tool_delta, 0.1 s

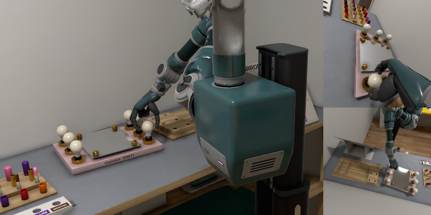R -95 580 1495, 6 100 -2, -99 6 11, 58, tips 15 10 125, 24 83 125, 7 83 126, -10 41 66, -21 39 59. Base. Camera 677, -2 32 95, 100 7 0

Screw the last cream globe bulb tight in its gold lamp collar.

R500499499500500500501t500500500i500500500l500500500 B500500500
